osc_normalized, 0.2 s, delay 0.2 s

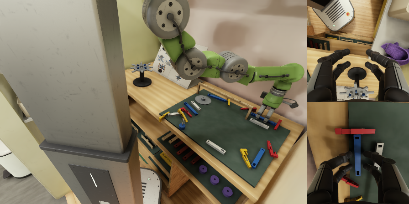R 278 -724 26, 0 0 -100, -80 60 0, 26, tips 19 -21 147, 18 21 146, -18 21 147, -18 -22 146. L 365 140 156, 10 -6 -99, 56 83 0, 38, tips 18 27 147, 18 -27 147, -18 -27 147, -18 27 147. Base. Camera -394 -249 558, 79 13 -60, 16 -99 0

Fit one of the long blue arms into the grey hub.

[0.000, 0.000, 0.000, 0.000, 0.000, 0.000, 1.00, 0.000, 0.017, 0.006, 0.000, -0.016, 0.011, 0.000, -0.007, 0.012, 0.000, 0.012, 0.012, 0.000, 0.000, 0.000, 0.000, 0.000, 0.000, 0.40, 0.000, 0.000, 0.000, 0.000, 0.000, 0.000, 0.000, 0.000, 0.000, 0.000, 0.000, 0.000, 0.000, 0.000, 0.000]
